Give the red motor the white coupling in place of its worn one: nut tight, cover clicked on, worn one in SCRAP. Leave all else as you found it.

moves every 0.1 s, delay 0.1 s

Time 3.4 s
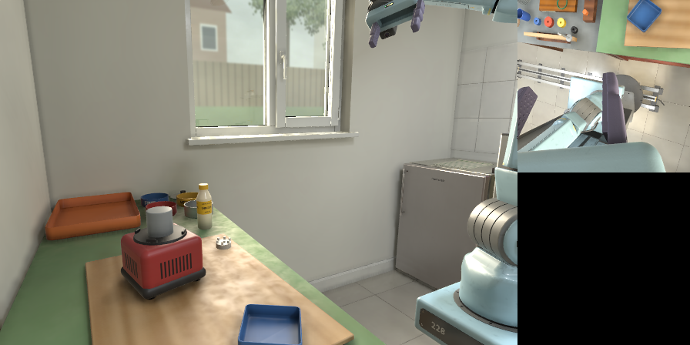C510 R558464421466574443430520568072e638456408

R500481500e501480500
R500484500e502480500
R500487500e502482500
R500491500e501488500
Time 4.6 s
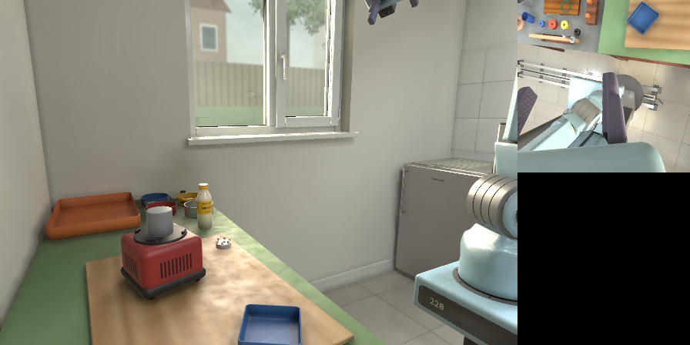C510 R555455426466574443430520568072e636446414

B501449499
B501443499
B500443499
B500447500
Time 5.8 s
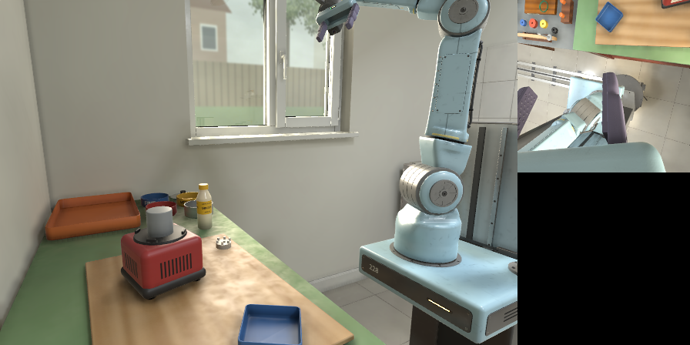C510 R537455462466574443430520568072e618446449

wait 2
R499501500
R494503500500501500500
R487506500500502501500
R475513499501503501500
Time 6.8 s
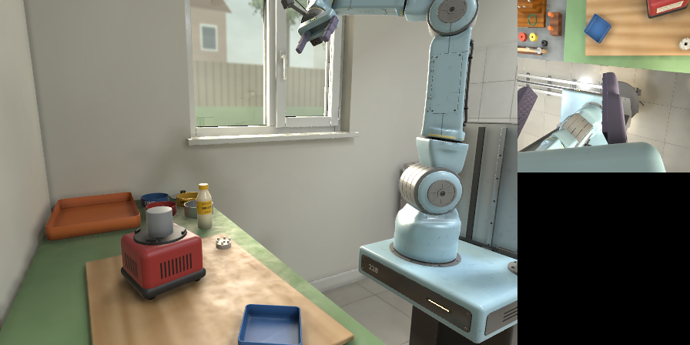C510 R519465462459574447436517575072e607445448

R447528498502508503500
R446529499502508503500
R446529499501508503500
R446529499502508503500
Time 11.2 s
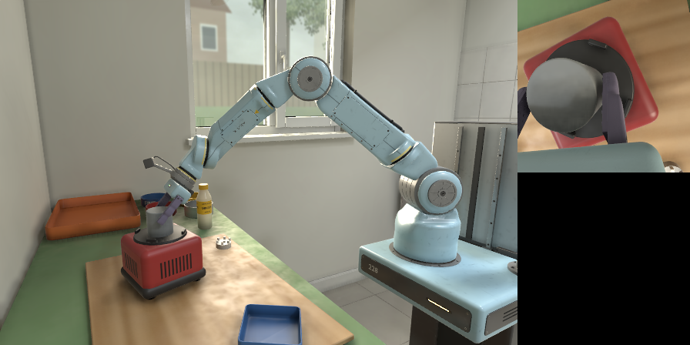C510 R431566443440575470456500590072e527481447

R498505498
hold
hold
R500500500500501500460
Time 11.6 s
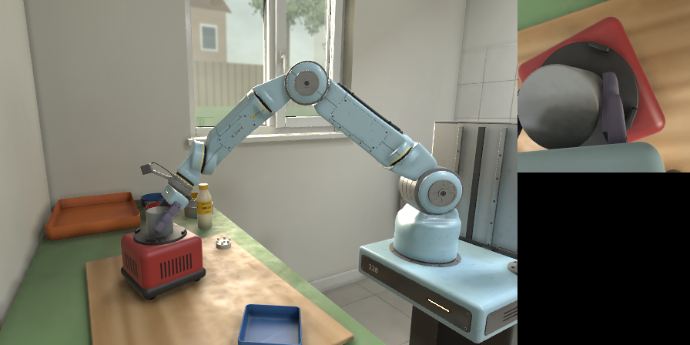C510 R430568442440575470456500590072e526482447

R500500500500501500460
R500500500500500500460
R500500500500500500460
R500500500500500500490
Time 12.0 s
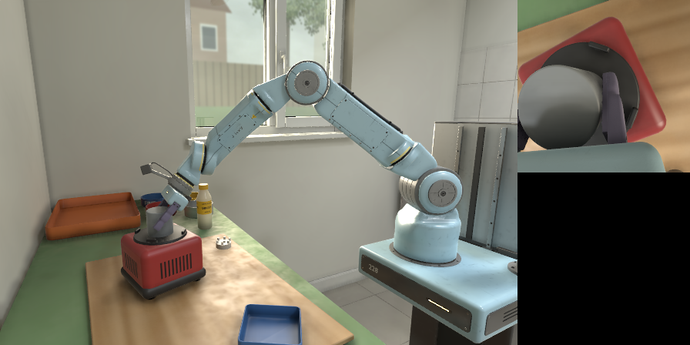C510 R430568442440575471457500590061e526482446

R500500501500500500490
R500500501500500500490
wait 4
R500497501
R500494501
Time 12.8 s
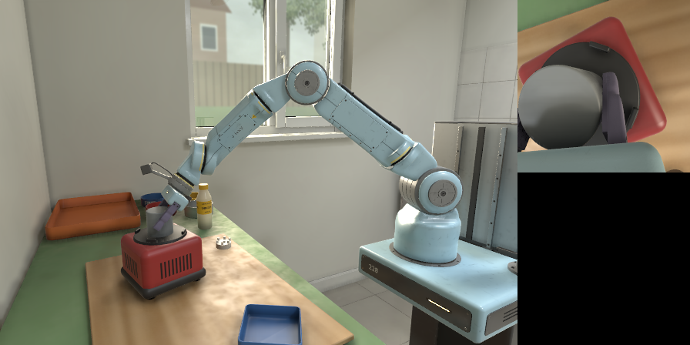C510 R430568442440575471457500590060e526482446

R500491501
R500492500
R500492499
R500491499
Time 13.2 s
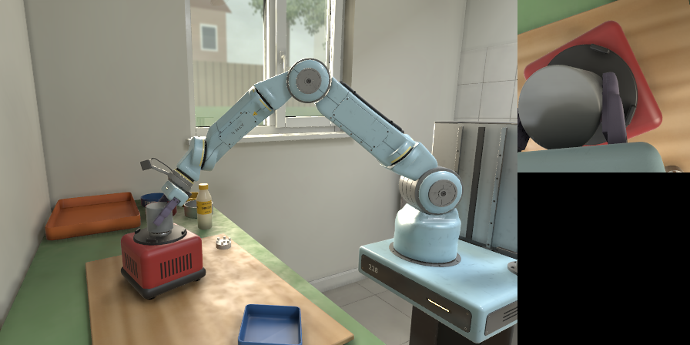C510 R430564442440575471457500590060e528481445

R500494500
hold
R500500500
hold
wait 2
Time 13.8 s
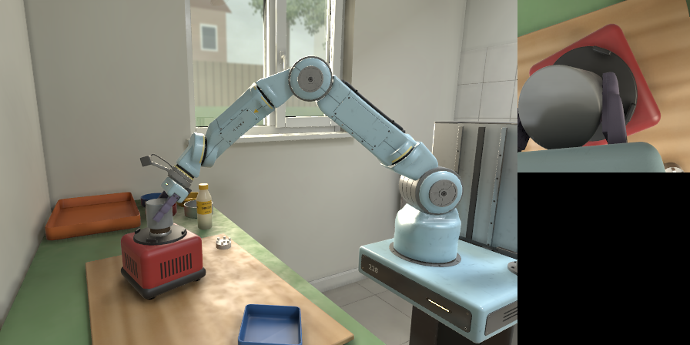C510 R430563442440575471457500590060e528480445

R500494500
R500487500
R501478499
R503471497500499500500
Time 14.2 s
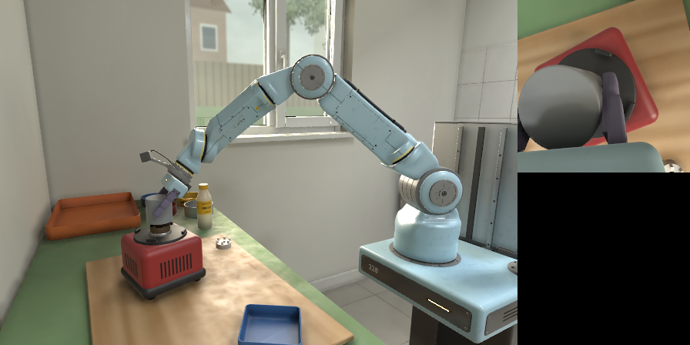C510 R430557442440574471457500590060e530478444

R512470486500497500500
R522476473500496500500
R529495464500495500500
R531514461500494500500
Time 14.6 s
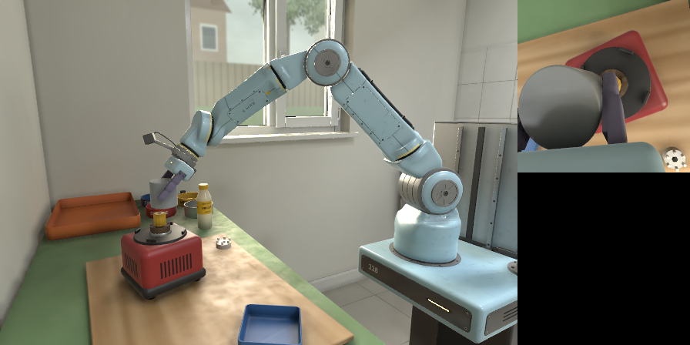C510 R439548432441574468452500588060e539470439

R529529463500494500500
R526536467500495500500
R522539473500495500500e491507512
R519539477499495499500
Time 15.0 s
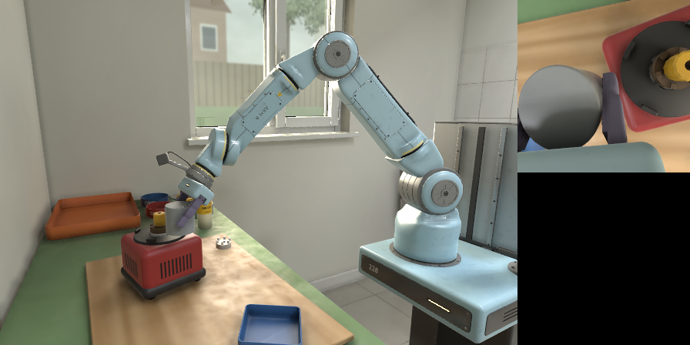C510 R449561419444574464445499584060e540469439

R517540480499495499500e485514502
R516542480500495500500e483517485
R513544481500494501500
R511546485500494501500
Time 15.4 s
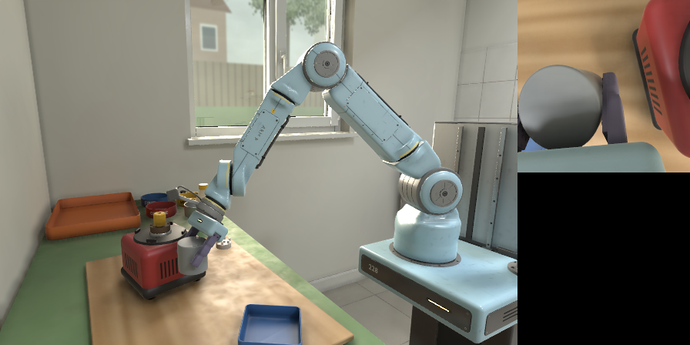C510 R457581409448574458438501578060e531477437

R509544489500496500500
R505534493500497500500
R503524498
R501516500
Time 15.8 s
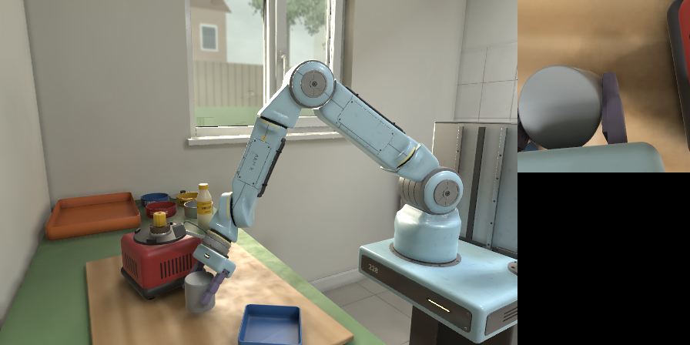C510 R460596406450574456434501575060e524487431

R500509500500500500511
hold
hold
hold
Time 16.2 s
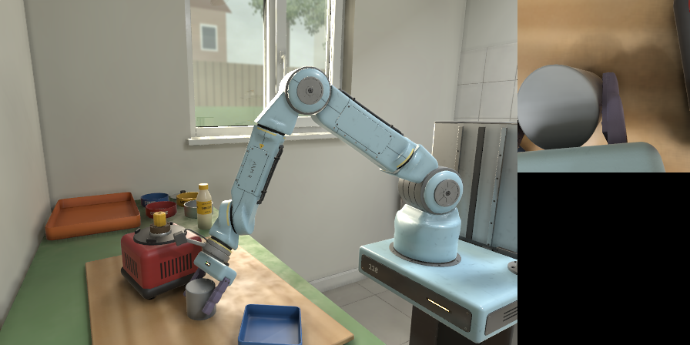C510 R460599406450574456434501575072e523488431

hold
hold
R500494502501500501500
R501486504
R503475506
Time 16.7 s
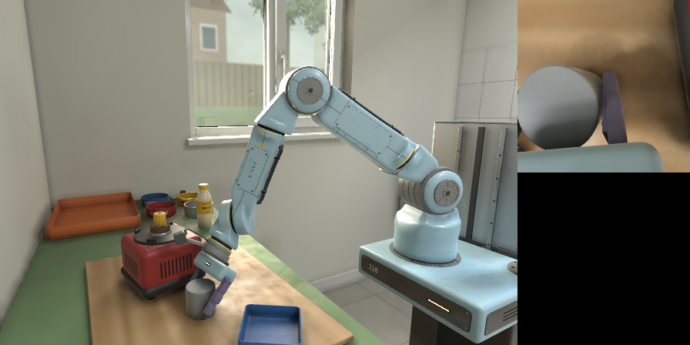C510 R460597406449574456434499575072e524486431

R505468507500501499500
R503473506501503498500
R499482505502504497500
R497488504502505496500e507491513
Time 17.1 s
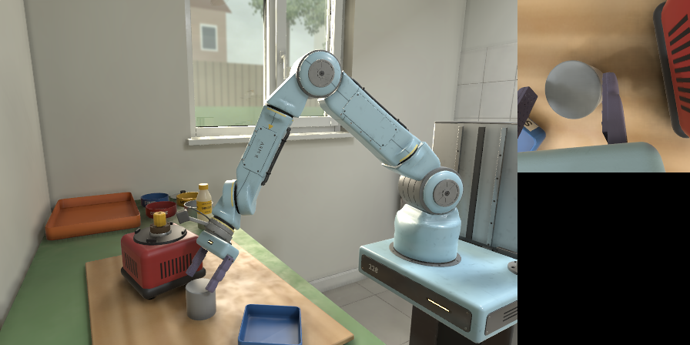C510 R461586409449576459437500577072e531478435

R497488505503506496500e506492519
R497487506503506496500e506493522
R497487505503505497500e507493507
R497487505502505497500e510491481
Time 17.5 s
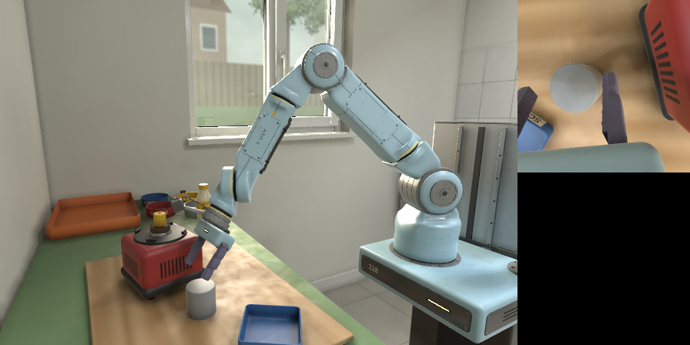C510 R460580411451580466443500582072e534474441

R497486504502506496500e511492467
R496486506503507494500e511494468
R495486508503508494500
R495486508503508494500
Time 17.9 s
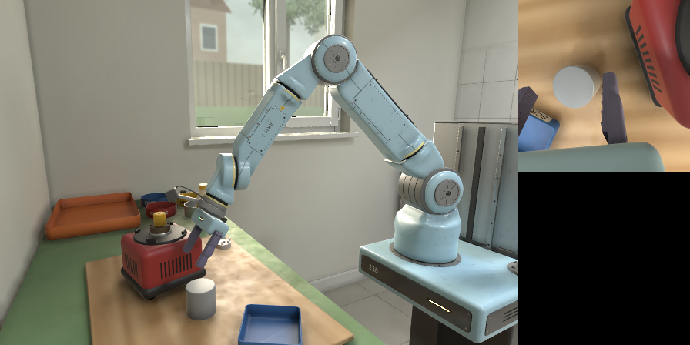C510 R458575413453584473449500586072e537472431

R495486508503508494500
R495487508503508494500e505501481
R493484511503509493472
R488477518503514489500
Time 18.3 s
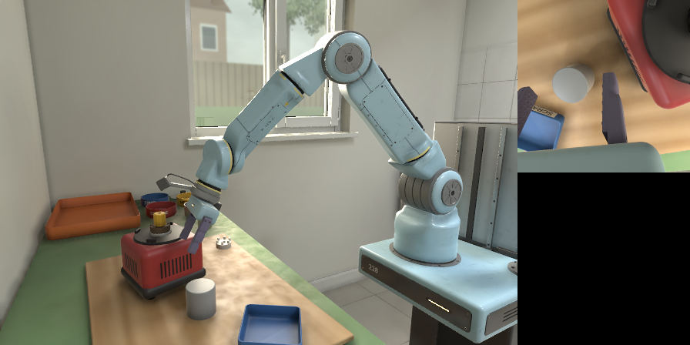C510 R455568417458589483461500592071e541472418

R484471523504518486500
R481474527504519484500e483520491
R479478530503520484500e473526503
R478485532502520484500
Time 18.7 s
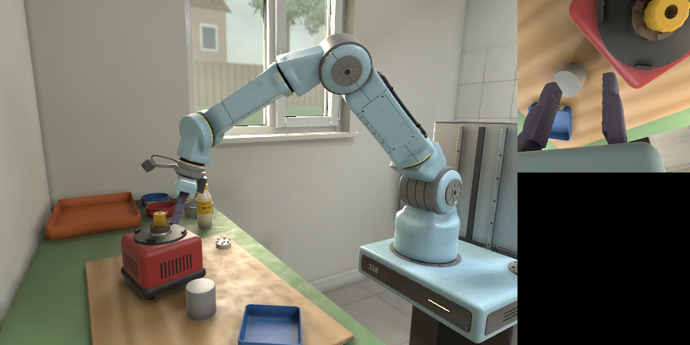C510 R448557428475597496487501599044e534481414

R479495530501518485500
R480503527500516487500
R486507519499512490500
R492508511499507494500
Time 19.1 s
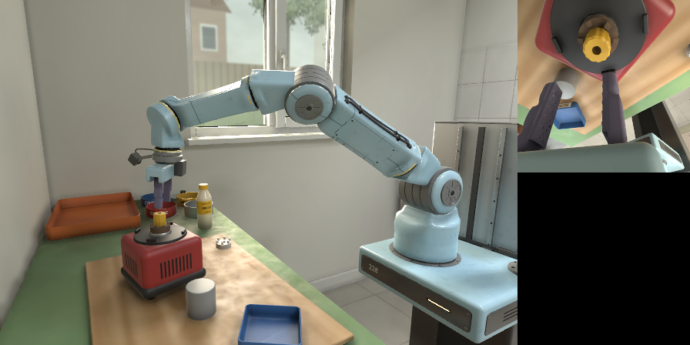C510 R439555441496600502513499599044e519496422

R497505504499503497500
hold
hold
hold
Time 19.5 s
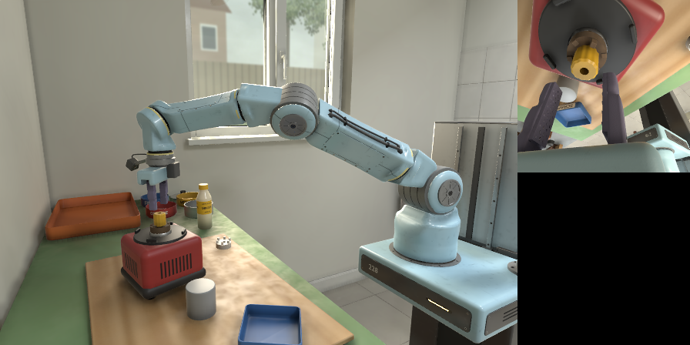C510 R438556442500600500518500598044e517499424

hold
R500501500500506500500
R501504500500512500500
R500512499499512500500
R500518497499509500500
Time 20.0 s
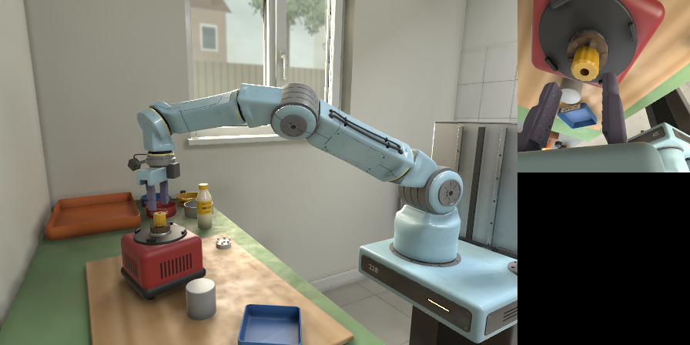C510 R438558442500600500528500596044e517500423

R499517497
R499511497
R499506498
hold
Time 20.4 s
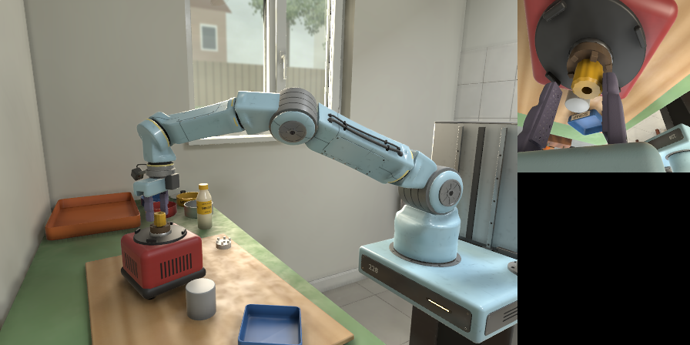C510 R438564441500600500534500594044e516502422

hold
R500500500500500500460
R500500500500500500460
R500500500500500500460
